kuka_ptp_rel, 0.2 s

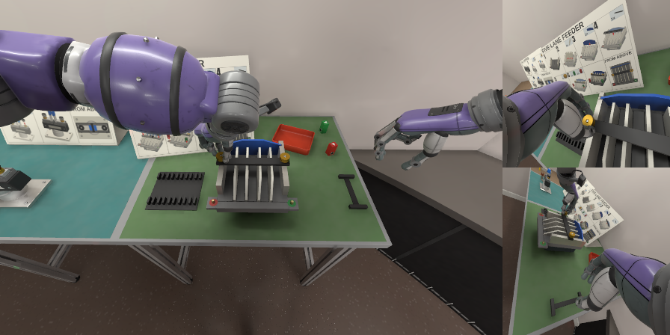R joints 145 85 -122 112 109 -54 -29, 442 -312 196, 0 0 -100, 66 75 0, 35, tips 15 21 125, 24 72 125, 6 72 125, -10 40 66. L joints 123 24 -107 111 62 -97 128, 499 76 153, 0 -1 -100, -76 -65 0, 20, tips 14 -28 125, 24 -63 126, 6 -64 126, -10 -40 66. Torso joints 443. Base. Head 0 50. Camera 159 0 503, 64 0 -76, 0 -100 0

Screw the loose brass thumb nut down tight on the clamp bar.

R: PTP_REL {A1 0.02, A2 0.00, A3 0.01, A4 0.05, A5 -0.04, A6 0.00, A7 0.07}
R: GRIP(36.1)
L: PTP_REL {A1 0.91, A2 4.62, A3 -1.26, A4 4.99, A5 -5.55, A6 7.45, A7 -11.30}
L: GRIP(4.9)
L: SET_thumb({thumb_x 0.5, thumb_y -4.0, thumb_z -1.7})
L: SET_index({index_x -0.8, index_y 0.3, index_z -1.7})
L: SET_middle({middle_x 0.0, middle_y -0.3, middle_z -1.5})
L: SET_ring({ring_x 0.0, ring_y 0.0, ring_z -1.1})
